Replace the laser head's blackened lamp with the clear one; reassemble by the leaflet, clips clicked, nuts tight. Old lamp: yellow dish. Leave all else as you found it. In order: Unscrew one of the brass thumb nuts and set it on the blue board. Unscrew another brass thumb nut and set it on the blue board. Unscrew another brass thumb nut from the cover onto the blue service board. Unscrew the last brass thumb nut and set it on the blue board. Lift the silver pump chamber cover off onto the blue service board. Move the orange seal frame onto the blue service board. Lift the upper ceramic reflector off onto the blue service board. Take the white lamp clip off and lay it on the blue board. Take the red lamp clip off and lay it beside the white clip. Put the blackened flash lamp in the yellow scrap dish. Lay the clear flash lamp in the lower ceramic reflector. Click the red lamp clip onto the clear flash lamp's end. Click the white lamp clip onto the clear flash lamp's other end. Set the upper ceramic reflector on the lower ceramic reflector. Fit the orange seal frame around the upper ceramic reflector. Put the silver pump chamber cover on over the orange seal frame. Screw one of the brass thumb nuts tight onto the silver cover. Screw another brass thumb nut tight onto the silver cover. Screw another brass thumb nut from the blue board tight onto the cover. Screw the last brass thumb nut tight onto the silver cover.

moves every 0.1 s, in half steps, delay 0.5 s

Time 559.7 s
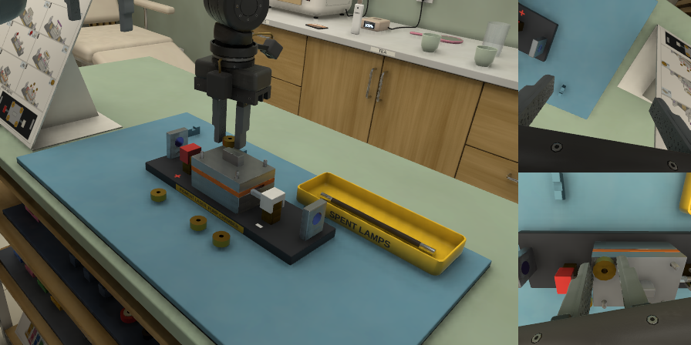C528 R493581420500600500595500468029e495489362 L435544453500600500413500549110e380473418

R500500500500368500500e502506500
R500500500500368500500
R500498500500368500500e494488501
R500498500500376500500
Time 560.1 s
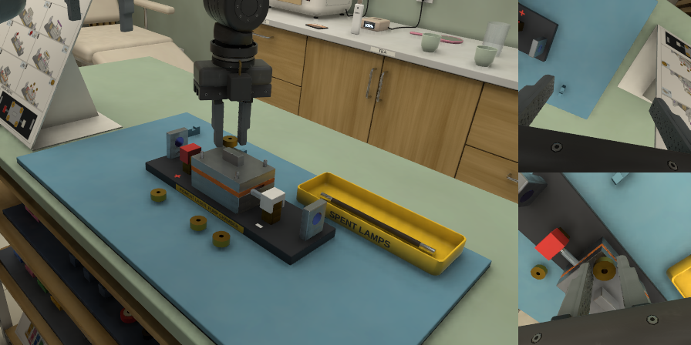C528 R493581420500600500585500553029e495489362 L434544453500600500413500549110e381473418

R498500500500418500500
R498500500500462500500
hold
hold
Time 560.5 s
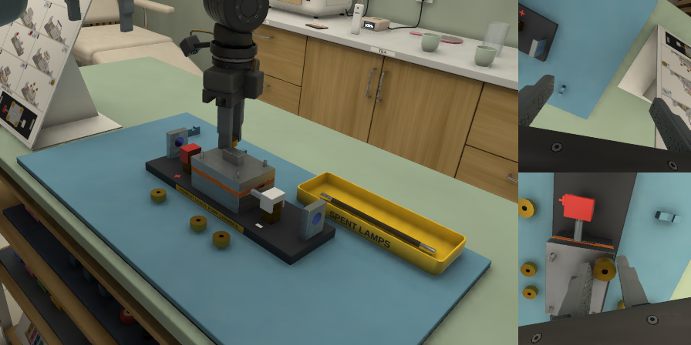C528 R493581421500600500524500597029e495489362 L435544453500600500413500549110e381473418

hold
R500500498500504500489
R500500498500512500500
R500500500500550500500
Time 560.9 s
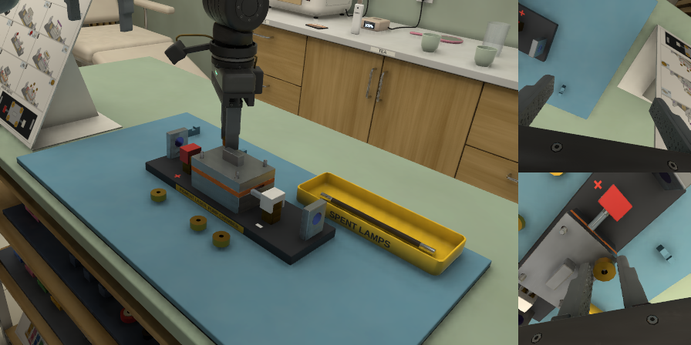C528 R493581421500600500476500597029e494487362 L434544453500600500413500549110e381473418

R500500500500592500500
R500500500500622500500
R500500500500630500500
R500500500500632500500
R500500498500632500490
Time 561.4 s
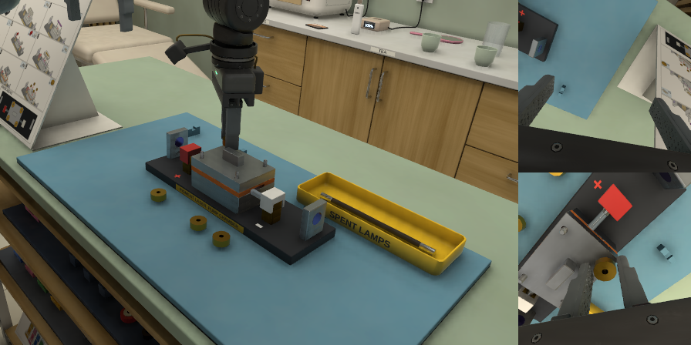C528 R493581420500600500479500598025e494487361 L434544453500600500413500549110e381473418

R500500498500632500500e506514499
R500500498500632500500e500500500
R500500498500632500500e500500500
R500500498500632500500e500500500
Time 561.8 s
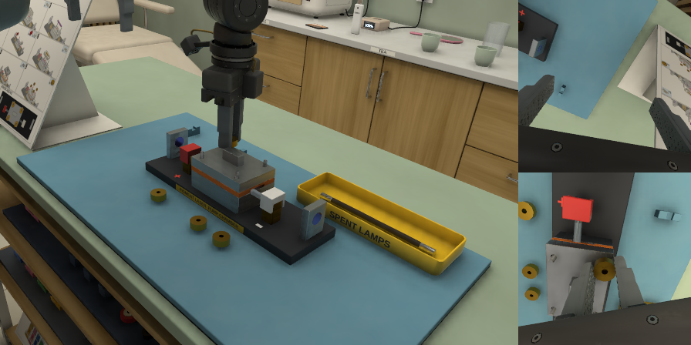C528 R493581421500600500548500588024e496491362 L435544453500600500413500549110e381473418

R500500498500632500500e500500500
R498500498500632500500e500496498
R498500498500632500500e500498500
R498500498500632500500e500500500
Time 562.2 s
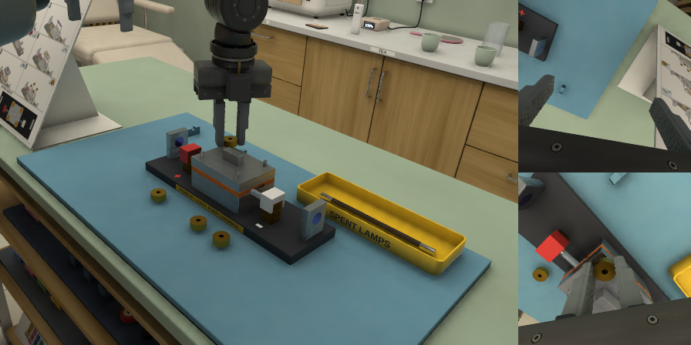C528 R493581421500600500598500519024e498494362 L434544453500600500413500549110e381473418

R498500498500632500500e500500500
R498500500500632500500e500502500
R498500500500630500500e500500500
R498500500500632500500e500500500
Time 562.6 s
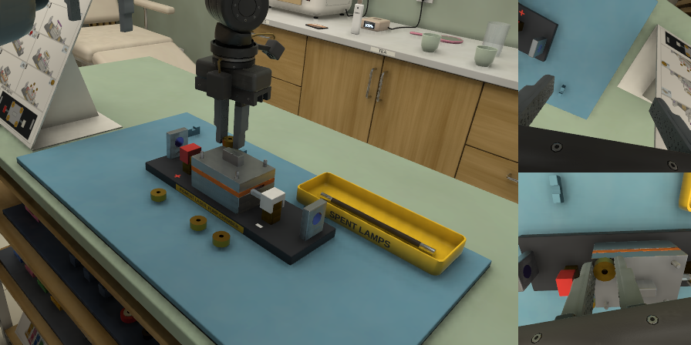C528 R493581421500600500577500436024e498494362 L434544453500600500413500549110e381473418

R498500500500632500500e500500500
R498500500500632500500e500500500
R498500500500632500500e500498498
R500500500500632500500e500500500
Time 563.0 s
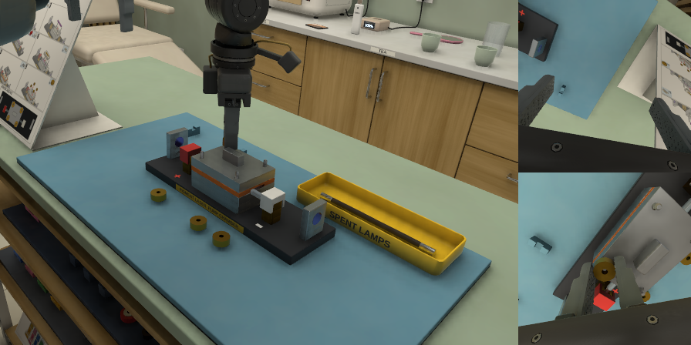C528 R493581421500600500488500401024e498495361 L435544453500600500413500549110e381473418

R500500500500634500500e500498498
R500500500500634500500
R500500500500632500500e502506500
R500500500500624500500e502504500
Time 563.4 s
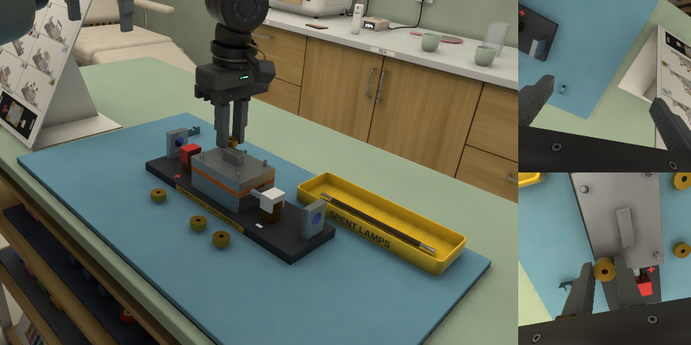C528 R493581420500600500416500446024e498494361 L435544453500600500413500549110e381473418

R500500500500582500500
R500500500500538500500
hold
hold
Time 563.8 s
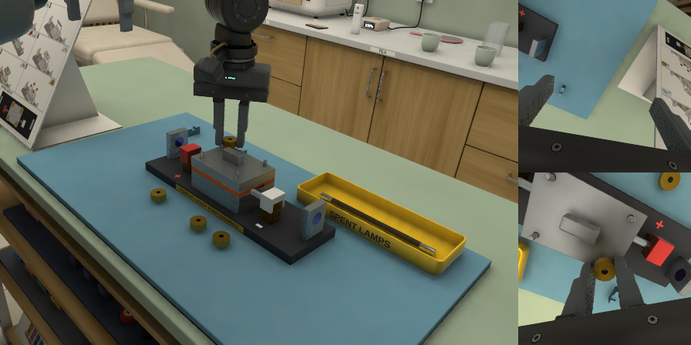C528 R493581420500600500405500531024e498495361 L434544453500600500413500549110e381473418

R500500500500498500510
R500500500500488500506
R500500500500448500500
R500500500500406500500
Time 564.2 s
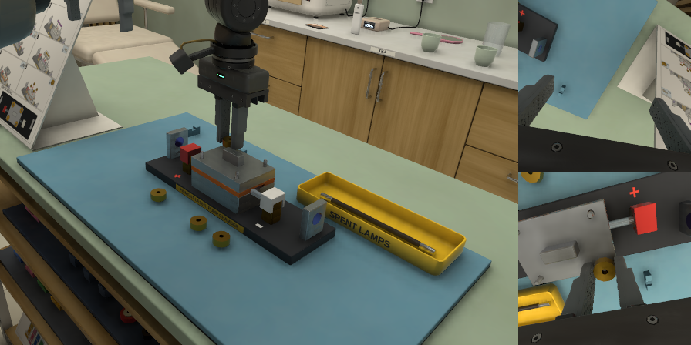C528 R493581420500600500430500571024e498496362 L434544453500600500413500549110e380473418

R500498500500378500500e488472500
R500498500500370500500
R498498500500368500500
R500500500500368500500e496490499
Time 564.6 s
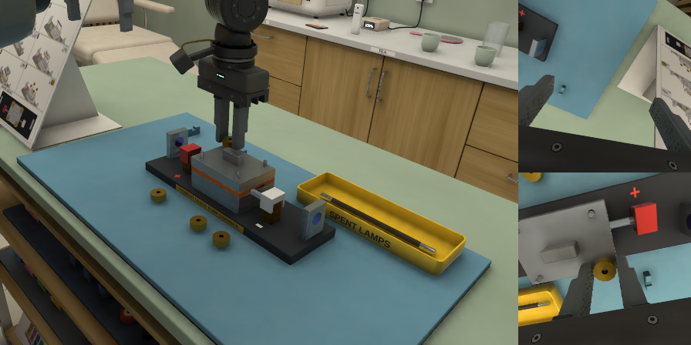C528 R493581421500600500422500563030e498495362 L434544453500600500413500549110e380473418

R500500500500368500500
R500500500500368500500e502502498
R500498500500368500500e505504497
R500500500500368500500
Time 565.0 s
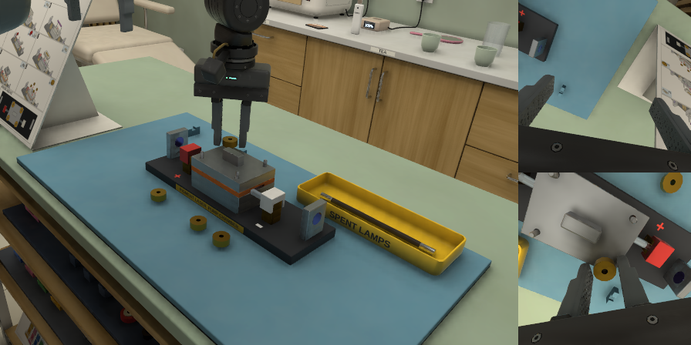C528 R493581421500600500401500484030e496490362 L434544453500600500413500549110e381473418

R500500500500368500500e500498498
R498500500500368500500e502502498
R500500500500370500500e505504497
R500500500500368500500e500498498
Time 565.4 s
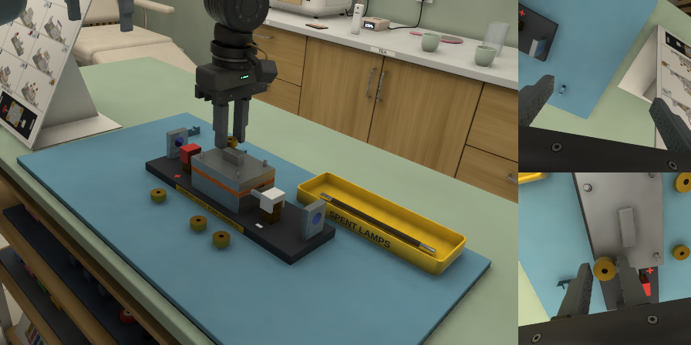C528 R493581421500600500441500419030e495489362 L435544453500600500413500549110e381473418

R500500498500368500500e500500500
R498498500500366500500e500500500
R500498500500368500500
R500500500500370500500e500500500
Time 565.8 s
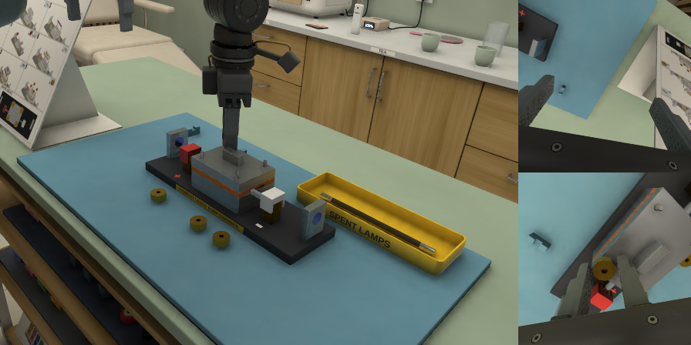C528 R493581421500600500525500403030e496490362 L434544453500600500413500549110e381473418

R500500500500368500500e502502498
R500500500500368500500e504506499
R502498500500368500500e500498498
R500500500500370500500e500498498
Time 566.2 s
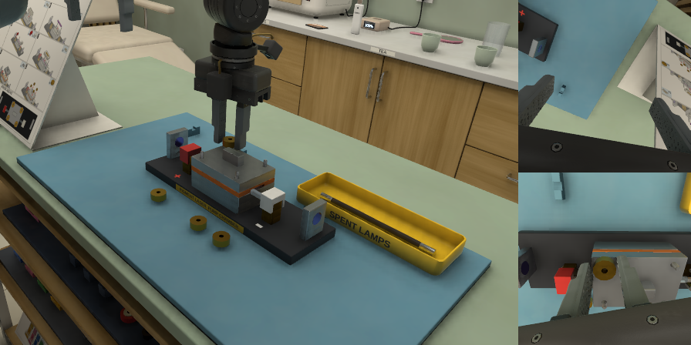C528 R493581421500600500595500468030e495490362 L434544453500600500413500549110e381473418

R498500500500368500500e500500500
R498500500500368500500
R500500500500366500500
R500498500500376500500
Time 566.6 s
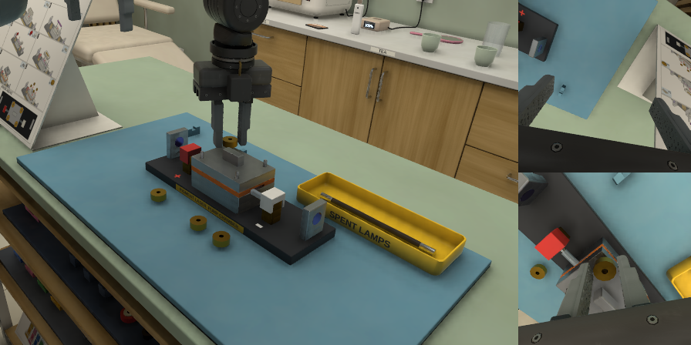C528 R493581421500600500585500553030e496490362 L435544453500600500413500549110e381473418

R498498500500418500500
R500498498500464500500
hold
hold
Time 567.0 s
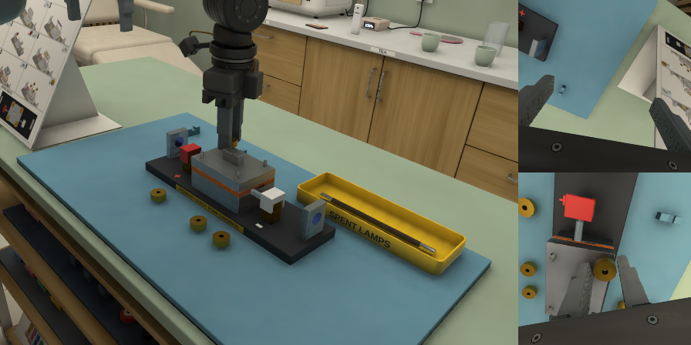C528 R493581421500600500512500599030e495488362 L435544453500600500413500549110e381473418

R500500500
R498500500500502500488
hold
R500500500500528500500
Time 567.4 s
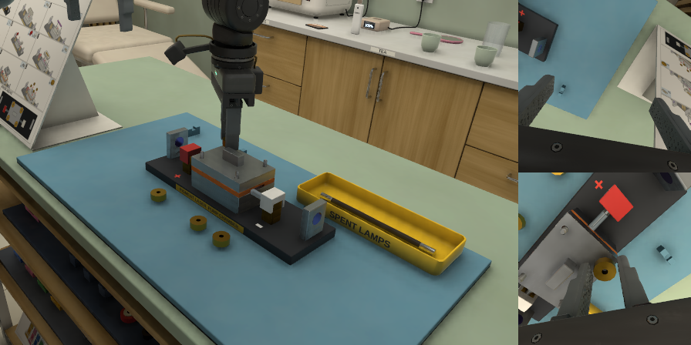C528 R493581420500600500476500597030e493486362 L434544453500600500413500549110e381473418

R500500500500572500500
R500500500500610500500
R500500500500628500500
R500500500500630500490
R500500498500632502500
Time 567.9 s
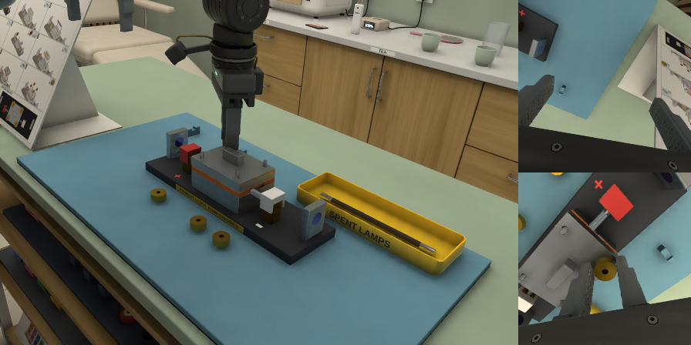C528 R493581421500600500477500597024e494486362 L434544453500600500413500549110e381473418

R500500498500632502500
R500500498500632500500e508520499
R500500498500630500500e500504502
R500500498500632500500e498498502
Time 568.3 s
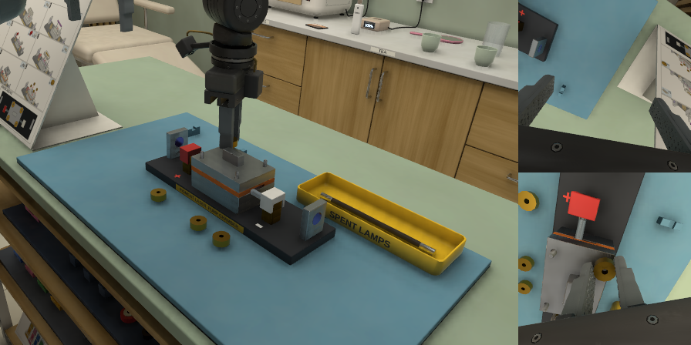C528 R493581421500600500537500593024e496490362 L435544453500600500413500549110e381473418

R500500498500632500500e500500500
R498500498500630500500e500498500
R498500498500632500500e500500500
R498500498500632500500e500500500
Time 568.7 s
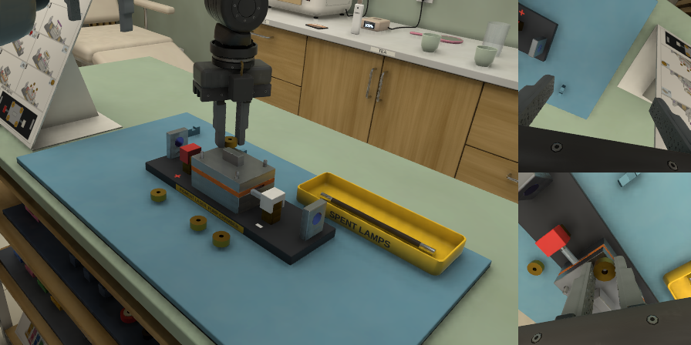C528 R493581421500600500595500531023e498495361 L434544453500600500413500549110e381473418

R498500498500632500500e500500500
R498500498500630500500e500500500
R498500500500630500500e500500498
R498500500500630500500e498498500
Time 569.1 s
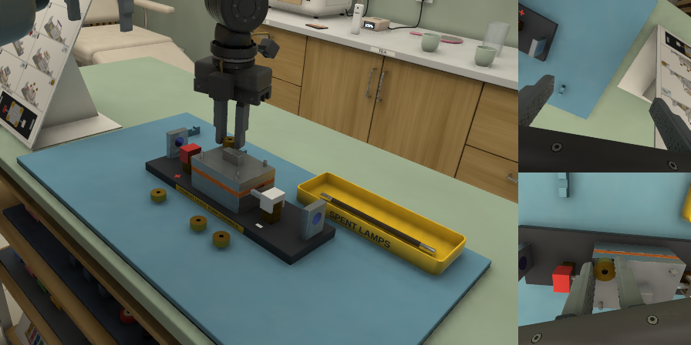C528 R493581421500600500578500437023e498495362 L435544453500600500413500549110e381473418

R498500500500632500500e500500500
R498500500500632500500e500500500
R498500500500632500500e500498498
R498500500500632500500e500498498
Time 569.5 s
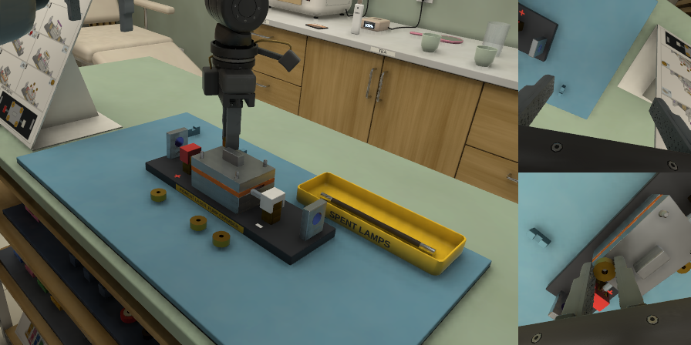C528 R493581421500600500511500401023e498495362 L435544453500600500413500549110e381473418

R500500500500632500500e500500500
R500500500500632500500e502502498
R500500500500632500500e502506500
R500500500500632500500
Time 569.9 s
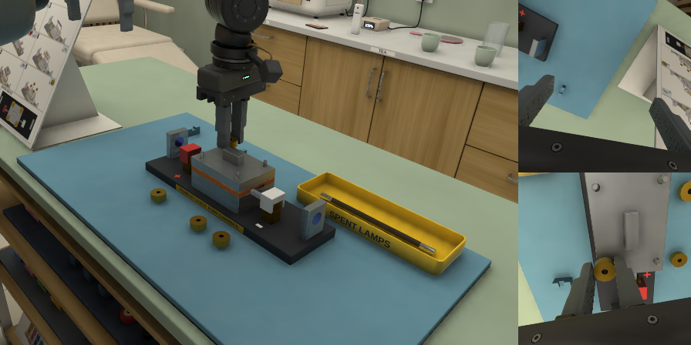C528 R493581420500600500431500427023e498495362 L435544453500600500413500549110e381473418

R500500500500606500500
R500500500500560500500
hold
hold
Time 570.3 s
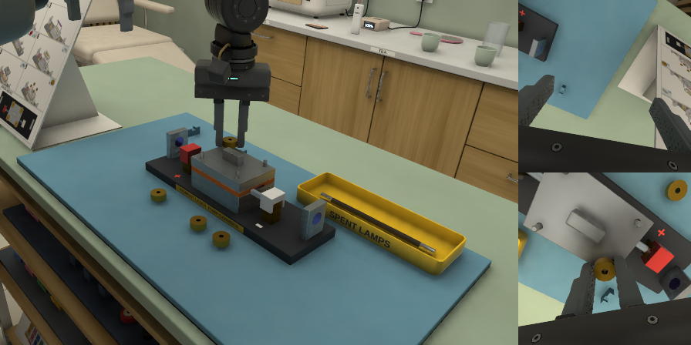C528 R493581420500600500402500518023e498495362 L434544453500600500413500549110e381473418

hold
R500500500500496500510
R500500500500488500506
R500500500500450500500
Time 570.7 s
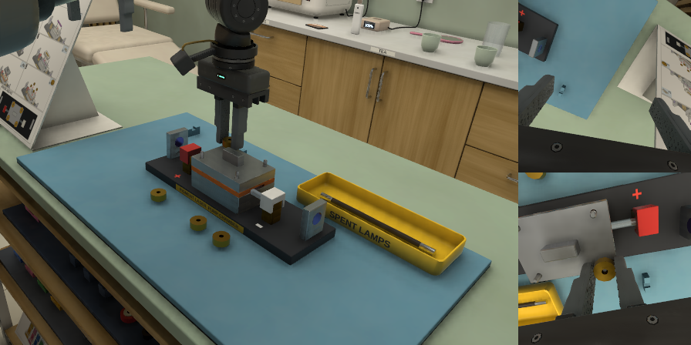C528 R493581420500600500428500570023e499498362 L434544453500600500413500549110e381473418

R500500500500408500500e492478501
R500498500500380500500
R500498500500370500500
R498498500500368500500e488470500
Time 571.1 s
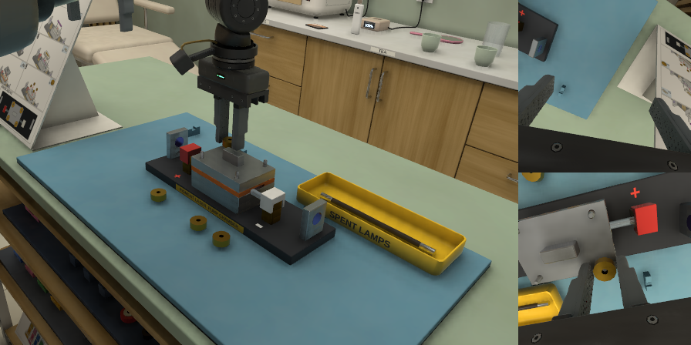C528 R493581420500600500427500568033e499498362 L434544453500600500413500549110e381473418

R498500500500368500500
R500500500500370500500e494484499
R500500500500368500500e500498498
R500500500502370500500e504504499
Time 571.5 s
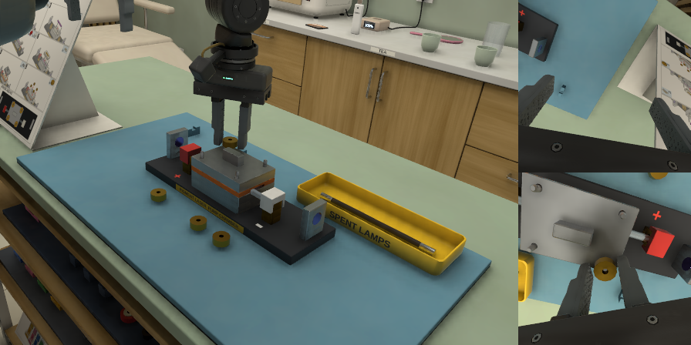C528 R493581421500600500400500505029e497493362 L434544453500600500413500549110e381473418

R500500500500370500500
R500500500500368500500e500498498
R500498500500368500500e500502500
R500500500500368500500e505504497
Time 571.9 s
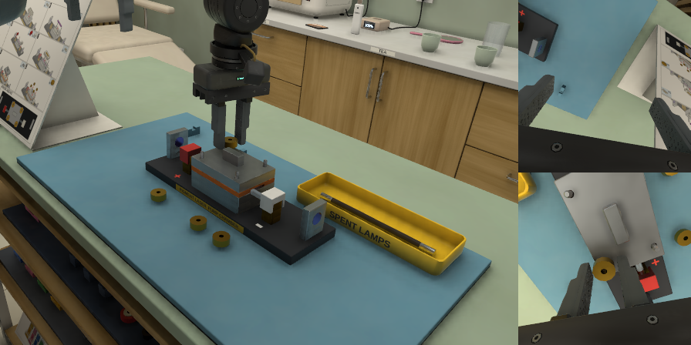C528 R493581420500600500433500426029e496490362 L434544453500600500413500549110e381473418

R500500500500368500500e500498498
R500500500500370500500e500500500
R500500500500370500500e502506500
R500498500500370500500e502502498
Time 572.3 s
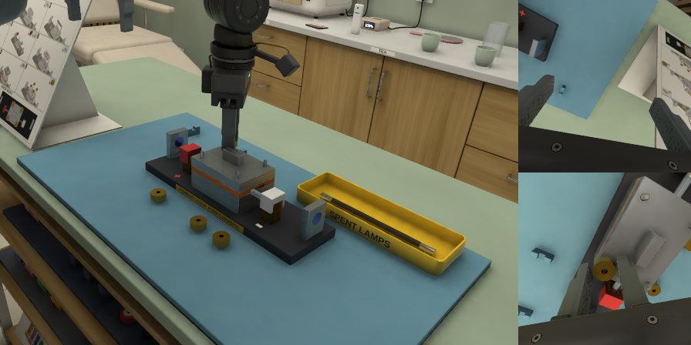C528 R493581421500600500503500400029e495489362 L434544453500600500413500549110e381473418

R500500500500368500500e500498498
R500500500500368500500e500498498
R498500500500370500500e500500500
R500498500500370500500e500498498
